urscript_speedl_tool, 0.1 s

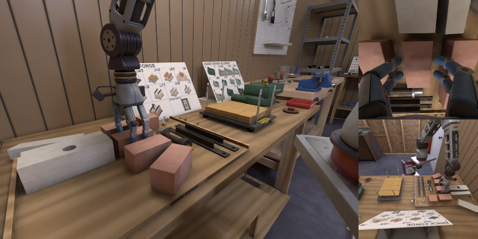R -148 205 468, 0 100 1, -66 -1 75, 67, tips 18 -41 146, 18 42 146, -18 42 146, -18 -42 147. Base. Camera 1096, 0 34 94, 100 1 0

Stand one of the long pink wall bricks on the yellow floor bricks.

speedl(in_tool([0.000, 0.000, 0.000, 0.00, 0.00, 0.00]), a=5)
rq_move(146)
set_thumb([0.000, 0.016, 0.000])
set_index([0.000, -0.034, 0.000])
set_middle([0.000, -0.044, 0.000])
set_ring([0.000, 0.034, 0.000])
set_base([0.000, 0.000, 0.00])
